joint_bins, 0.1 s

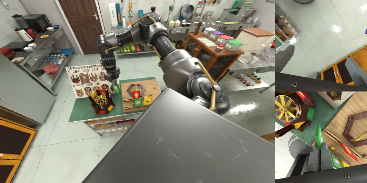R joints 102 39 -115 97 -71 8 -44, 541 -311 245, 0 2 -100, 20 -98 -2, 3. L joints -31 140 37 100 -76 40 134, 483 409 498, 0 0 -100, 0 100 0, 110. Torso joints 916. Base. Head -49 51. Camera 99 -58 746, 41 -48 -78, -76 -65 0

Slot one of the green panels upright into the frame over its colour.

133 121 124 123 129 134 144 0 128 128 128 128 128 128 128 255 127 128 128 128 128 128
